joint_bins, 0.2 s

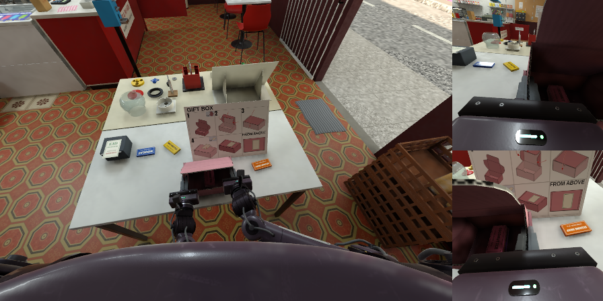R joints 8 26 -70 97 47 -33 25, 472 -30 130, 86 14 -49, 17 -99 0, 2. L joints -12 24 -53 88 62 0 27, 442 182 119, 97 16 -17, 16 -99 0, 2. Torso joints 835. Base. Head 0 55. Camera 124 0 795, 57 0 -82, 0 -100 0

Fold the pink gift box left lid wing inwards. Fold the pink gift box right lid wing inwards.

127 126 124 121 136 141 128 0 130 123 126 115 133 140 134 0 128 128 128 128 128 128
